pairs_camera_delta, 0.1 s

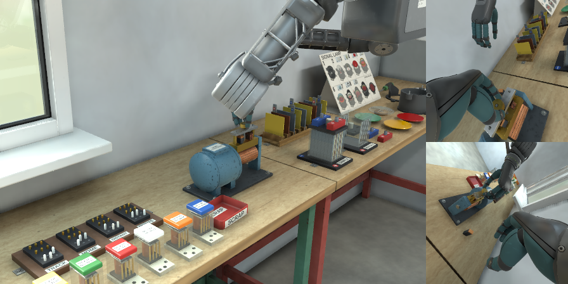R 132 -194 1793, -37 78 50, -54 26 -80, 46, tips 15 16 124, 21 77 125, 4 77 125, -12 78 122. L 106 -63 1595, 1 93 36, 23 34 -91, 23, tips 15 -29 124, 21 -66 125, 4 -68 125, -12 -60 122. Base. Camera 707, 2 -93 -36

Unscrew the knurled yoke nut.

R: position x=+0 y=+0 z=+0 grip=-1 thumb thumb_x=+1 thumb_y=+0 thumb_z=+0 index index_x=+0 index_y=+0 index_z=+0 middle middle_x=+0 middle_y=+0 middle_z=+0 ring ring_x=+0 ring_y=+0 ring_z=+0 | L: position x=+0 y=-2 z=+2 rotation rx=+0.0 ry=-28.2 rz=-10.3 grip=-15 thumb thumb_x=+3 thumb_y=-15 thumb_z=-4 index index_x=-1 index_y=+10 index_z=-3 middle middle_x=+0 middle_y=+7 middle_z=-2 ring ring_x=+0 ring_y=+0 ring_z=+0 | base forward=+0 left=+0 turn_left=+0.0
